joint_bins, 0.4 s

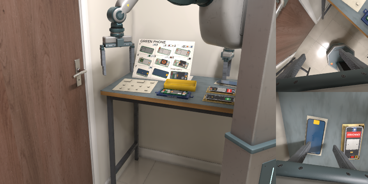R joints 61 60 -88 87 -104 66 -5, 567 -474 66, 0 1 -100, -56 83 1, 84. L joints 114 -23 142 126 -84 -44 -95, 464 318 218, 0 0 -100, 0 -100 0, 128. Torso joints 910. Base. Camera -648 723 534, 86 -39 -34, -42 -91 0

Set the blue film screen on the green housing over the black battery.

123 125 129 112 131 122 117 168 128 128 128 128 128 128 128 255 128 128 128 128
